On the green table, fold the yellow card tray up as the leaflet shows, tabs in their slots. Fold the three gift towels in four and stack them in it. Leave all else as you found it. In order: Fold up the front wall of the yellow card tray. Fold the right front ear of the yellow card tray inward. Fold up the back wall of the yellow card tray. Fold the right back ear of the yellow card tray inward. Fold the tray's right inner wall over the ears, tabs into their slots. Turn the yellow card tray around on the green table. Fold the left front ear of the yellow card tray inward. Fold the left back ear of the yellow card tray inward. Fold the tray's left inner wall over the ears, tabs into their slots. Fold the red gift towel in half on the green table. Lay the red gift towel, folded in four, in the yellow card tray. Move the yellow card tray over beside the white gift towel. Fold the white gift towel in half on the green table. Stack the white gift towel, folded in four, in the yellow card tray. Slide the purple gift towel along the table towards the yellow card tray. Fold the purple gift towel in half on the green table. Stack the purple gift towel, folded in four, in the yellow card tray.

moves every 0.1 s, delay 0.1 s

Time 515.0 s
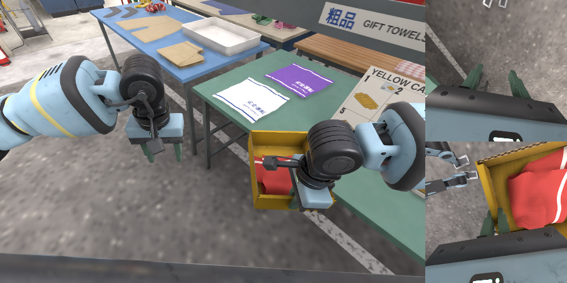C549 R548613298500600500505500600009e620538277 L469596319500600499400500496058e397554293

B528528469
B530529467
B532531465
B533532463
B535534462
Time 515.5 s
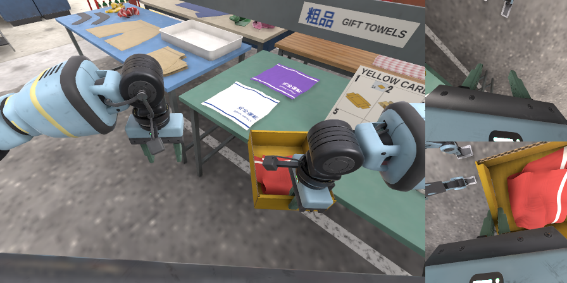C549 R548613298500600500505500600009e620538278 L469596319500600499400500496058e397554293

B536535461
B537536459
B538537458
B539537458
B539537457
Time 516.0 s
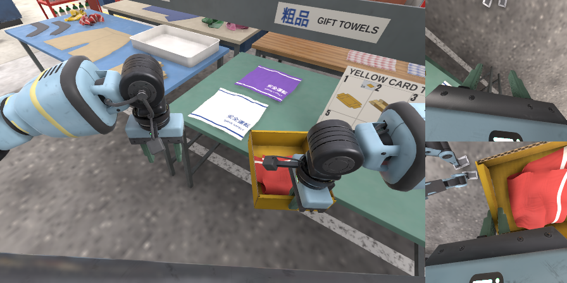C549 R548613298500600500505500600009e621538278 L469596319500600499400500496058e397554292

B539537457
B540538457
B540538457
B540538457
B539538458
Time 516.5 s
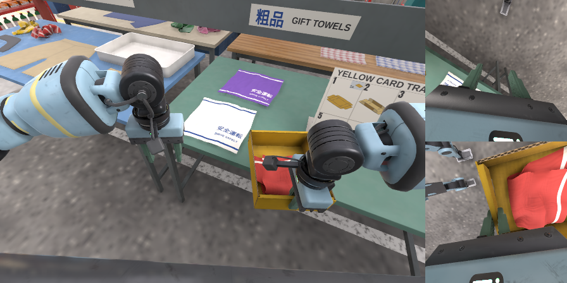C549 R548613298500600500505500600009e621538278 L469596319500600499400500496058e397554292

B538537458
B537536459
B536535460
B535534462
B534533463
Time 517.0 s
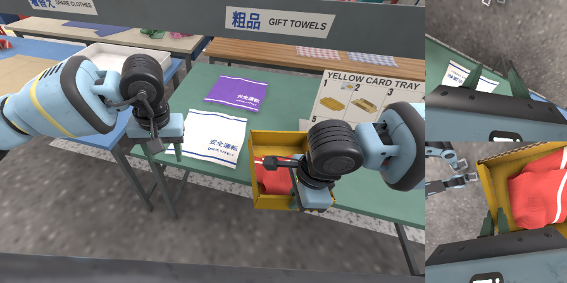C549 R548613298500600500505500600009e621538277 L469596319500600499400500496058e397554292

B532531465
B530529467
B529528468
B527526470
B525525472
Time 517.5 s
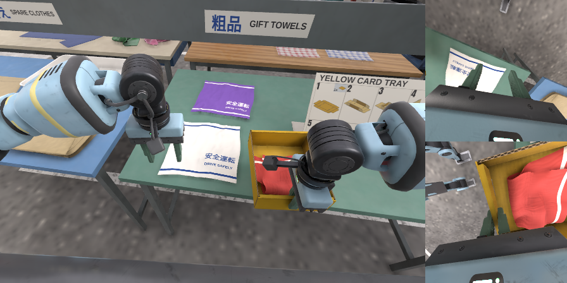C549 R548613298500600500505500600009e620538277 L469596319500600499400500496058e397554293

B522523475
B520520478
B518518480
B515515483
B513513486
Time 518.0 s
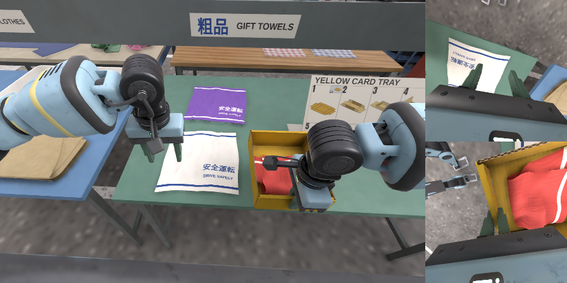C549 R548613298500600500505500600009e620538277 L469596319500600499400500496058e397554294

B511511488
B508508490
B505505494
B503503497
hold
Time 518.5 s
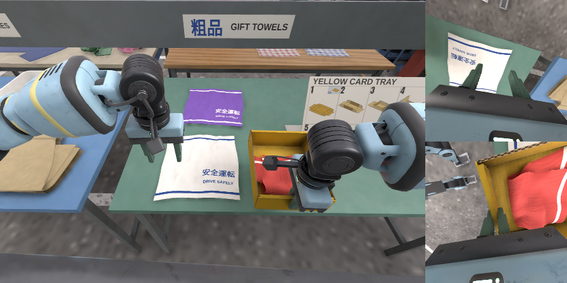C549 R548613298500600500505500600009e620538277 L469596319500600499400500496058e397554295

hold
hold
B505500501
B517501504
B532501507
B541501509
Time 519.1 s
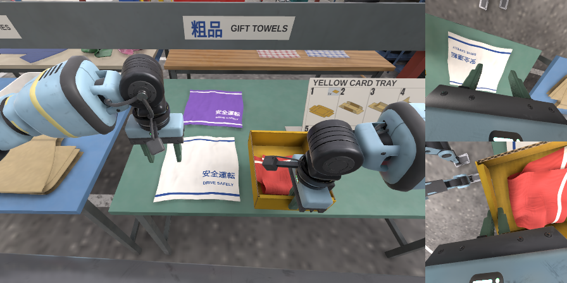C549 R548613298500600500504500600009e619539279 L469595320500600500400500496058e396554297

B540502509
B530501507
B513500503
hold
hold
